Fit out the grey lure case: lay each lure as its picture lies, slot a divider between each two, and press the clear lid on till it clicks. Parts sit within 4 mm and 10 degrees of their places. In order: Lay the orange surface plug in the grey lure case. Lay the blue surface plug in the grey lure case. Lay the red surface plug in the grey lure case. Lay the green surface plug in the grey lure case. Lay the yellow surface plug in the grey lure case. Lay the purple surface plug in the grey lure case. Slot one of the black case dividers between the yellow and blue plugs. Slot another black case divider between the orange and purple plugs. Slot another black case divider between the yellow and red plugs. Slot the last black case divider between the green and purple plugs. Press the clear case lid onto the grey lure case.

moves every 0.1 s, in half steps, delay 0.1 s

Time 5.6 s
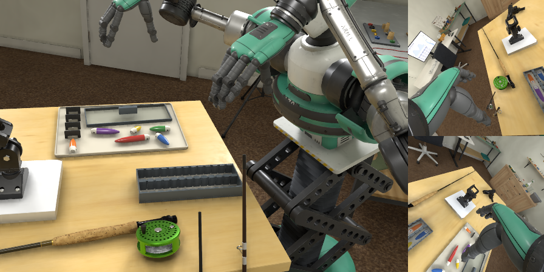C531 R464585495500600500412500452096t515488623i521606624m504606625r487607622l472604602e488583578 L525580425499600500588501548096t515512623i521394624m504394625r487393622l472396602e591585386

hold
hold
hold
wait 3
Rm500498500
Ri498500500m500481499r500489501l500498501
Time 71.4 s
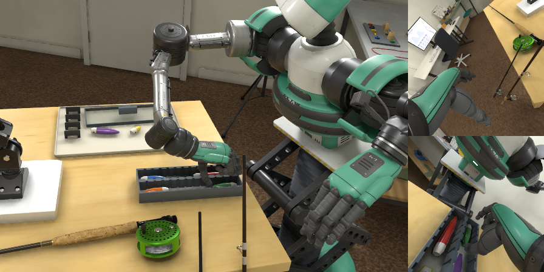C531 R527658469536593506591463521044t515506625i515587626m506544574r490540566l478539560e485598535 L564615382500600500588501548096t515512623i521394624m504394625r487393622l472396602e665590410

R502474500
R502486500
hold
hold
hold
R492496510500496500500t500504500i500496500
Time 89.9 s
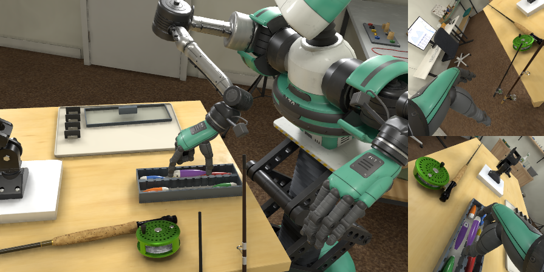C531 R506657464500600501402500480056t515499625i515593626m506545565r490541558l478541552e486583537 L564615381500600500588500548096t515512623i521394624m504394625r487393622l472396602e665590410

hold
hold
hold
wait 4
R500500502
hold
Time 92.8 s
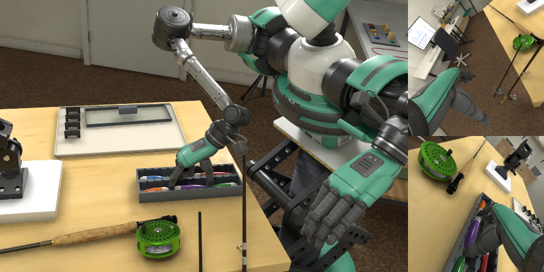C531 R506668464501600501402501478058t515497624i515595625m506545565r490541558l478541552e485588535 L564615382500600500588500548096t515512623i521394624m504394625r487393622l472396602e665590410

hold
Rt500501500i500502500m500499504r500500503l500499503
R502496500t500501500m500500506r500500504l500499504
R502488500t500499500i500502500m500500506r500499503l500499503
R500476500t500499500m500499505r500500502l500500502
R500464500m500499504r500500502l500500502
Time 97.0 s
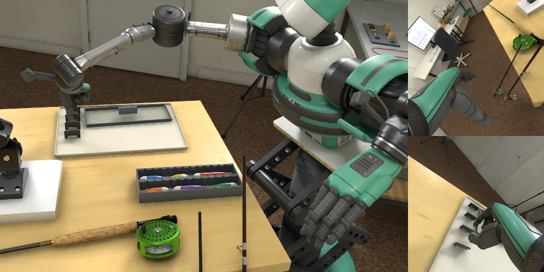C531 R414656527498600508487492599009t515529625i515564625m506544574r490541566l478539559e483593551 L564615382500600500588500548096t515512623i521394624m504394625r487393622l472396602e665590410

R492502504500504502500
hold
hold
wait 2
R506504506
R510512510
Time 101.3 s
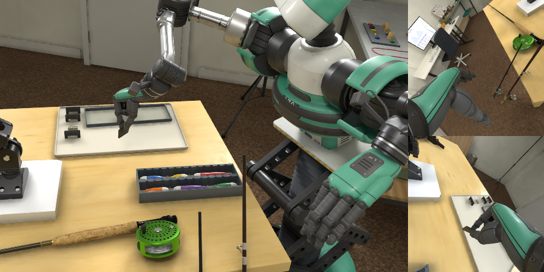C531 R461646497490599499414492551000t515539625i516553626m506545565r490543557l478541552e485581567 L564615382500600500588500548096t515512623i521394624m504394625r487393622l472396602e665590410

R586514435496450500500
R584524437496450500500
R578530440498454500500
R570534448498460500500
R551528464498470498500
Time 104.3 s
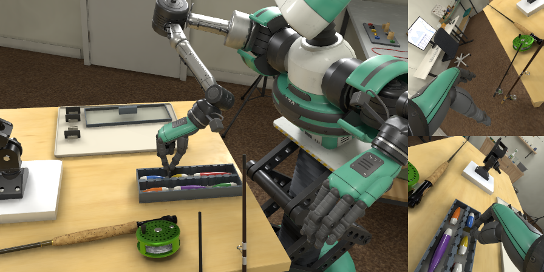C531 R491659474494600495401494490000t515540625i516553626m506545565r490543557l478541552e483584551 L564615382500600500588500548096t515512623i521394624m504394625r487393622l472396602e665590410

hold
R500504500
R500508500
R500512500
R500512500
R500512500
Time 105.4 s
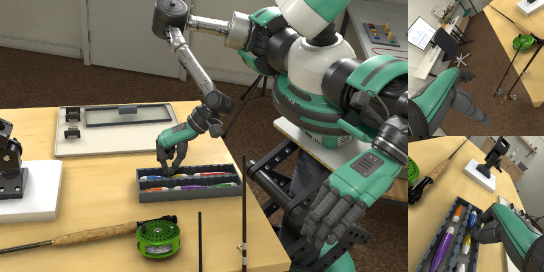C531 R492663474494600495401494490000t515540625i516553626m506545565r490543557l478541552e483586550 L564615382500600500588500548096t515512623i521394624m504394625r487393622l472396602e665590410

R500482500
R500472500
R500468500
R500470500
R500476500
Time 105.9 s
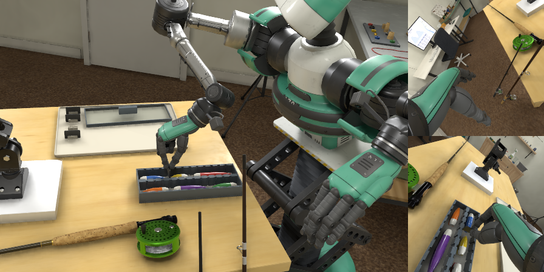C531 R491657474494600495401494490000t515540625i516553626m506545565r490543557l478541552e484583552 L564615382500600500588500548096t515512623i521394624m504394625r487393622l472396602e665590410

R500486500
Re502490498
hold
hold
R502502502498498500500
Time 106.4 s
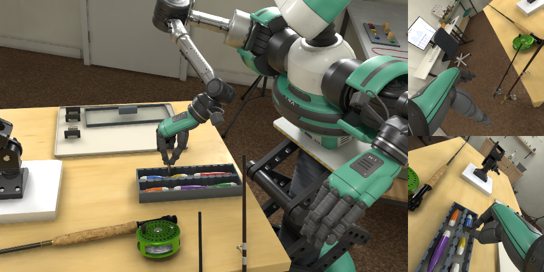C531 R491655474494600495401494490000t515540625i516553626m506545565r490543557l478541552e484581552 L564615382500600500588500548096t515512623i521394624m504394625r487393622l472396602e665590410

R502504504494496502500
R502506504490496502500
R502508504490496502500
R500508502
R500508502498500500500
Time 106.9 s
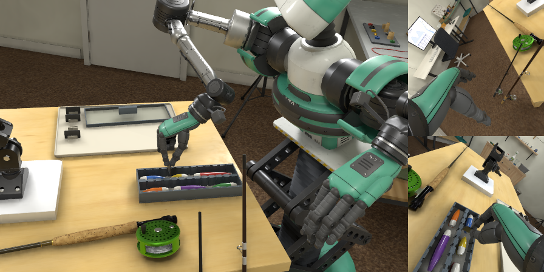C531 R492656475493599489401492488000t515540625i516553626m506545565r490543557l478541552e484582555 L564615382500600500588500548096t515512623i521394624m504394625r487393622l472396602e665590410

R500506500
R500506500
R500504502
hold
R500500502502500500500
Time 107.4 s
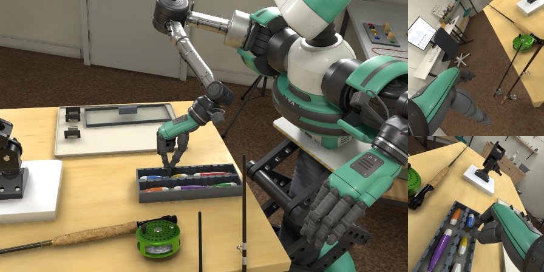C531 R492658475493599489401492488000t515540625i516553626m506545565r490543557l478541552e483583555 L564615382500600500588500548096t515512623i521394624m504394625r487393622l472396602e665590410

R500502500506500502500
R502504498508500502500
R502504496510500502500
R500504496510500502500
R500504496
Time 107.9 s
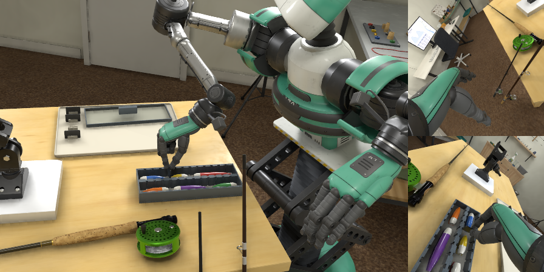C531 R492659474492600496401491487000t515540625i516553626m506545565r490543557l478541552e484583551 L564615382500600500588500548096t515512623i521394624m504394625r487393622l472396602e665590410

R500504498
hold
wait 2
R500502502
R500506502
R500510500502500500500
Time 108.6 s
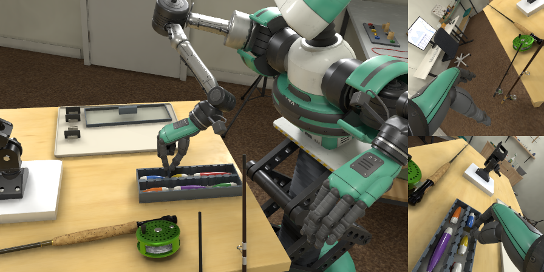C531 R492660474491600496401491487000t515540625i516553626m506545565r490543557l478541552e484583550 L564615382500600500588500548096t515512623i521394624m504394625r487393622l472396602e665590410

R500512500
R502512500
R502512500
R500508500
hold
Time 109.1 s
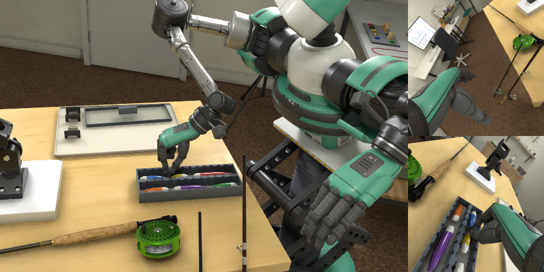C531 R492663474491600497401491487000t516540625i516553626m506545565r490543557l478541552e483585549 L564615382500600500588500548096t515512623i521394624m504394625r487393622l472396602e665590410

R500500500
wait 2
Rt501505498i501495498
Rt500501500i500499500
Rt500499500i500501500
Rt500498500i500501500
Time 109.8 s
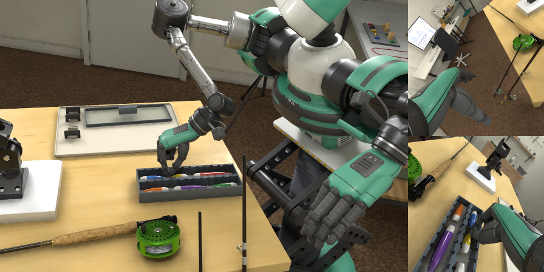C531 R492663474491600497401491487000t515539625i516555626m506545565r490543557l478541552e483585548 L564615382500600500588500548096t515512623i521394624m504394625r487393622l472396602e665590410

Rt500498500i500501500
Rt500498500i499504500
Rt500493499i498513500m500499503r500499502l500500502
Rt500494499i498515499m500499506r500498504l500500503
Rt500496500i499508498m500499507r500500504l501498505
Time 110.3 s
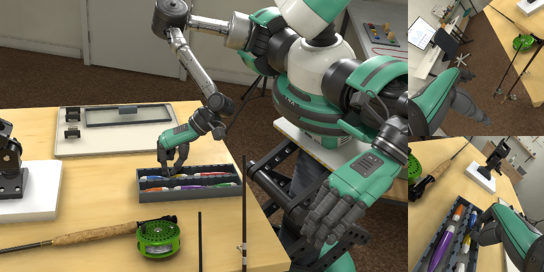C531 R492663474491600497401491487002t515534624i515559627m506544566r490542558l478541553e483585548 L564615382500600500588500548096t515512623i521394624m504394625r487393622l472396602e665590410

Ri500501499m500498504r500500504l500499503
Ri500497500m500500502r500501503
Rt500501500i500497500m500500502r500500502l500500502
R500492500r500500502
R500480500
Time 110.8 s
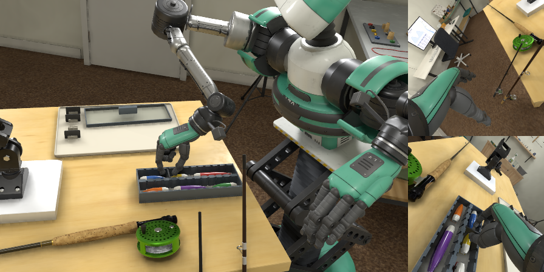C531 R492663474491600497401491487006t515532625i515562625m506543573r490542563l478540558e483585549 L564615382500600500588500548096t515512623i521394624m504394625r487393622l472396602e665590410

R500468502i500499500m500501501r500499501
R500464502r500499501l501500501
R500470500
R500482498r500499501l500499501
hold
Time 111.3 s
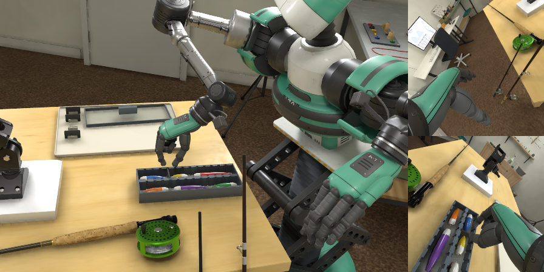C531 R492656474491600497401491487005t515532625i515561625m506544574r490541565l479540559e484581551 L564615382500600500588500548096t515512623i521394624m504394625r487393622l472396602e665590410

hold
hold
R492496510500506500500t500497500i500503500l501500500
R479492519500512500500
R461484535500524500500
R442478550500534500500
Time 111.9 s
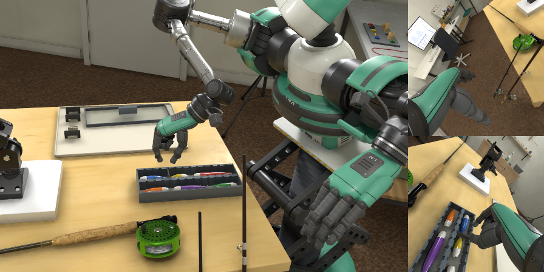C531 R487654478491600498400491496009t515530625i516564625m506544574r490540566l479539560e484581554 L564615382500600500588500548096t515512623i521394624m504394625r487393622l472396602e665590410

R428478562500542500500
R422482568500546500500
R420488569500548500500
R420492569500548500500e507500538
R418496571500548500500
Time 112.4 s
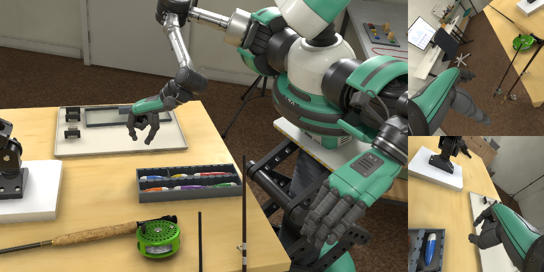C531 R467650494491600501407492535010t515529625i515564625m506544574r490540566l479539560e485581566 L564615382500600500588500548096t515512623i521394624m504394625r487393622l472396602e665590410

R418498571500548500500
R418500571502548500500
R418498569502548500500
R418498569500548500500
R418500569500548500500
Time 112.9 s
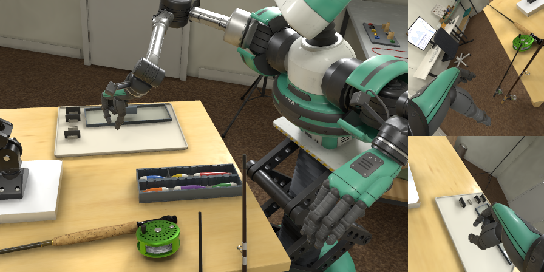C531 R445650512493600505430492571010t515529625i515564625m506544574r490540566l479539560e486584572 L564615382500600500588500548096t515512623i521394624m504394625r487393622l472396602e665590410

R420502571500548500500
R420504571502548502500
R420508569502548502500
R420512567500546500500e491512470
R424518564500542500500e489512460
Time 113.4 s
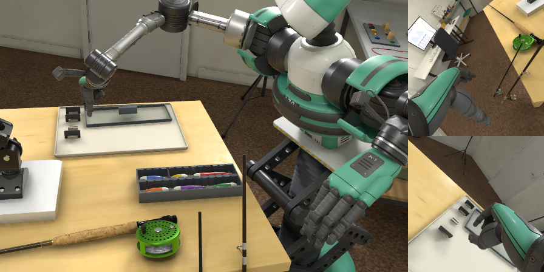C531 R424652530497600508466492594010t515529625i515564625m506544574r490540566l479539560e484587569 L564615382500600500588500548096t515512623i521394624m504394625r487393622l472396602e665590410

R432520558500538502500e489520458
R453518543502528502500
R471512525500518502500
R486506512500508502500
hold
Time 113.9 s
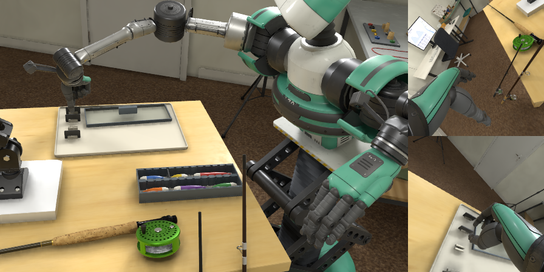C531 R413656539498600508489492599010t515529625i515564625m506544574r490540566l479539560e483591561 L564615382500600500588500548096t515512623i521394624m504394625r487393622l472396602e665590410

hold
hold
R500504504
R498512510
R498528514
R498536512
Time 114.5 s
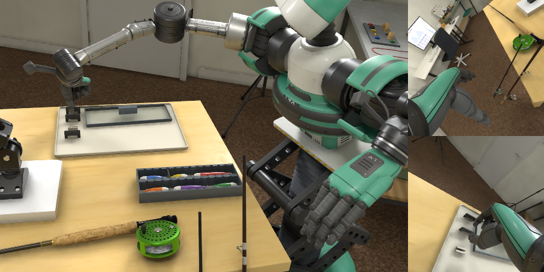C531 R412658541498600508488492599010t515529625i515564625m506544574r490540566l479539560e483592561 L564615382500600500588500548096t515512623i521394624m504394625r487393622l472396602e665590410

R500534508
R500522502
R500512500
hold
hold
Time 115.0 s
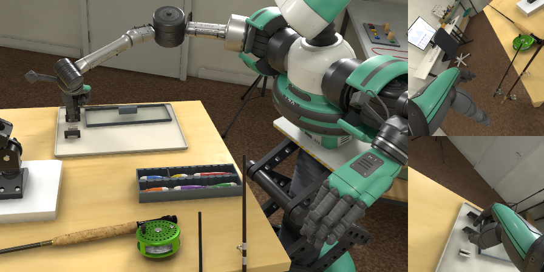C531 R412664542498600508488492599010t515529625i515564625m506544574r490540566l479539560e483595561 L564615382500600500588500548096t515512623i521394624m504394625r487393622l472396602e665590410

hold
Rt500506500i500496500
hold
Rt500506500i500496500
Rt500506500i500495500
Rt500505500
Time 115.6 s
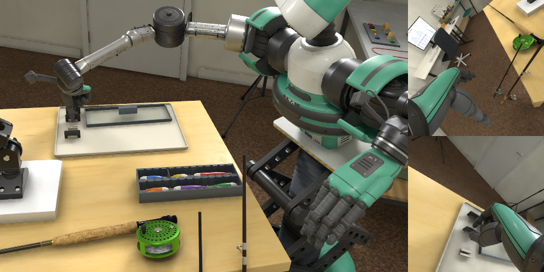C531 R412664542498600508488492599001t515536625i516560625m506544574r490540566l479539560e483595561 L564615382500600500588500548096t515512623i521394624m504394625r487393622l472396602e665590410

Rt500505500i501495500
Rt500505500i501495500
Ri501495500
Rt500503499i500498499
Rt501508497i501494497m500500498r500500498l500500498
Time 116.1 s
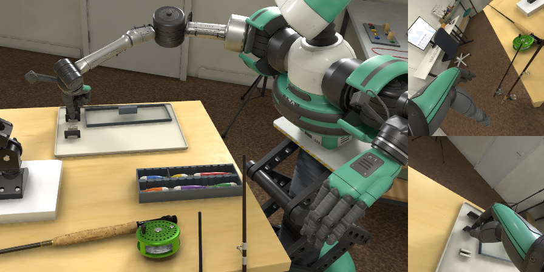C531 R412664542498600508488492599000t515540625i516555626m506544574r490540566l479539560e483595561 L564615382500600500588500548096t515512623i521394624m504394625r487393622l472396602e665590410

Rt501509497i501493497m500500497r500500497
Rm500500497l501500497
Ri501492498m500500497r500500497
R502492500m500500497r500500497l501501497
R502482500m500500497
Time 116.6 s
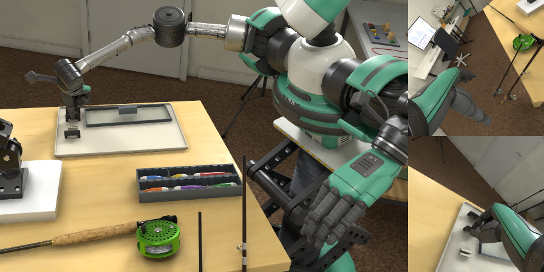C531 R412664542498600508488492599000t515541625i516555626m506544570r490540562l479539556e483595561 L564615382500600500588500548096t515512623i521394624m504394625r487393622l472396602e665590410

R508468492500496500500m500500497r500500497l500500498
R523456477500488498500m500500497l500500498
R541444459500478498500
R558440444502470498500m500501497r500501499l500501499
R566444432502464498500
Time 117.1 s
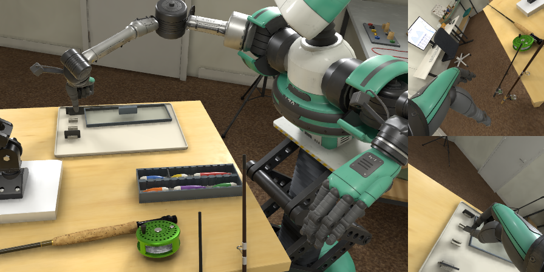C531 R418654536497600508477492597000t515541625i516555626m507544566r490540559l479540553e484590565 L564615382500600500588500548096t515512623i521394624m504394625r487393622l472396602e665590410

R570458426502462498500
R572476424500460496500r499501499l500501499
R574490424500460496500
R574496424502460496500
R572498424502460498500e499486482
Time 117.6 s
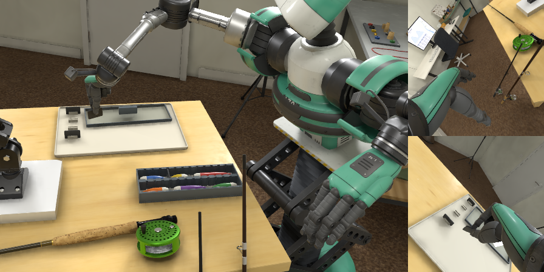C531 R439646516496600509442491581000t515541625i516555626m507545564r490541558l478541552e485583569 L564615382500600500588500548096t515512623i521394624m504394625r487393622l472396602e665590410

R572500424502460498500e499482478
R574500424500460498500
R574502424502460496500
R572498424502460498500
R572500424502460498500
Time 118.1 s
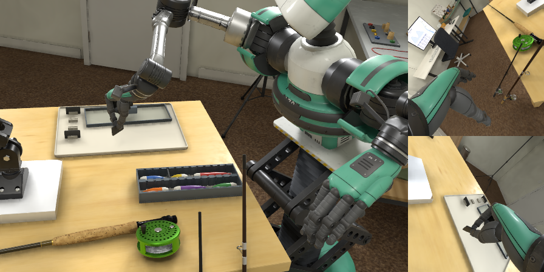C531 R456646499494599509419490558000t515541625i516555626m507545564r490541558l478541552e485580563 L564615382500600500588500548096t515512623i521394624m504394625r487393622l472396602e665590410

R574500426500460498500
R574500426502460498500
R572502424502460498500
R572508424502460498500
R574518426502460500500
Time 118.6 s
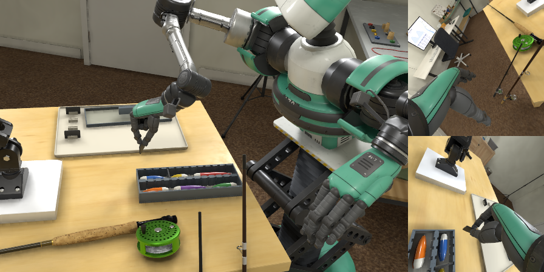C531 R477647478492599508403490522000t515541625i516555626m507545564r490541558l478541552e485579548 L564615382500600500588500548096t515512623i521394624m504394625r487393622l472396602e665590410

R572526428500460500500
R568532430500462500500
R556532444502470500500
R539526461502480500500
R521514479500488498500
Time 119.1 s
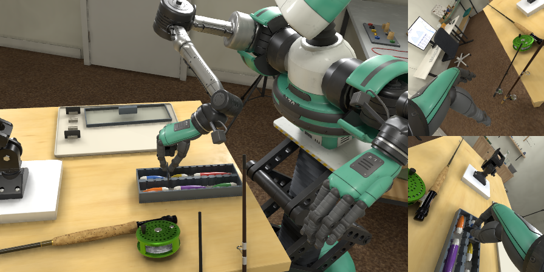C531 R493654462489599508401490494000t515541625i516555626m507545564r490541558l478541552e487581533 L564615382500600500588500548096t515512623i521394624m504394625r487393622l472396602e665590410

R508506492
R502500498498498500500
hold
hold
R500502502498500502500
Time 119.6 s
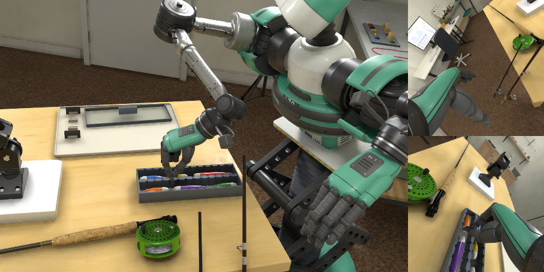C531 R495655461490599507401490491000t515541625i516555626m507545564r490541558l478541552e487582532 L564615382500600500588500548096t515512623i521394624m504394625r487393622l472396602e665590410

R502504502498498504500
R502504502498498506500
R502504500498498506500
R502506500
R502508500
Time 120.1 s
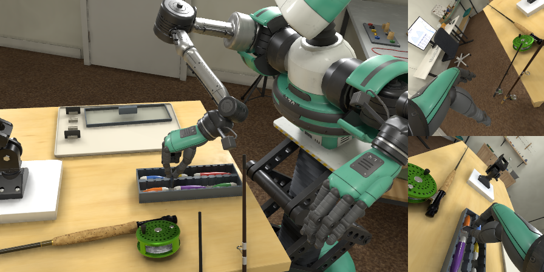C531 R495656461486599504401486490000t515541625i516555626m507545564r490541558l478541552e487582531 L564615382500600500588500548096t515512623i521394624m504394625r487393622l472396602e665590410

R500506500
R500504500
R500502498
R500502498
R500502498496500500500
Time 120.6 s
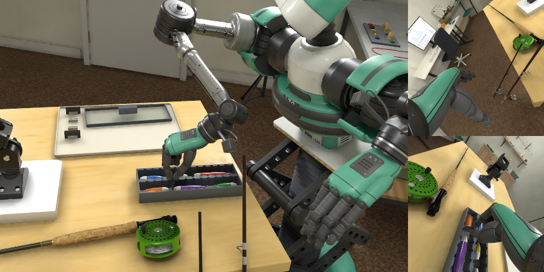C531 R495658461486599504401486490000t515541625i516555626m507545564r490541558l478541552e487583531 L564615382500600500588500548096t515512623i521394624m504394625r487393622l472396602e665590410

R500502500494500498500
R500504504490500498500
R500504504488500498500
R500506506
R500506504494500500500
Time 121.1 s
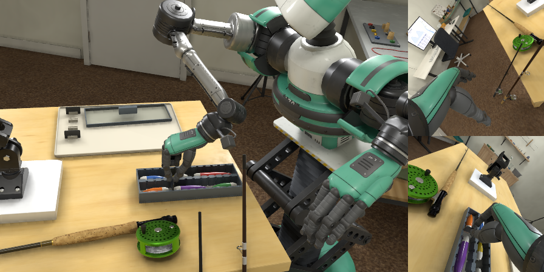C531 R495659461487599497401487491000t515541625i516555626m507545564r490541558l478541552e486584534 L564615382500600500588500548096t515512623i521394624m504394625r487393622l472396602e665590410

R500504502
hold
hold
hold
R500502500
R500506500
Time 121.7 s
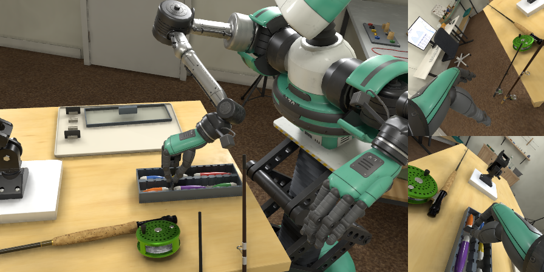C531 R495659461487599496401487491000t515541625i516555626m507545564r490541558l478541552e486584535 L564615382500600500588500548096t515512623i521394624m504394625r487393622l472396602e665590410

R500510500
R500512500
R500512500
R500510502
R500506502
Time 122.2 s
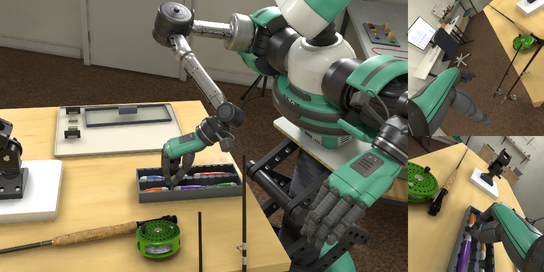C531 R495662461487599496401487491000t515541625i516555626m507545564r490541558l478541552e486585534 L564615382500600500588500548096t515512623i521394624m504394625r487393622l472396602e665590410

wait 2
Rr500501500
Rt501504499i501497499
Rt500499500i500501500r500499500
Rr500499500
Rt500498500i500502500
Rt500498500i499502500
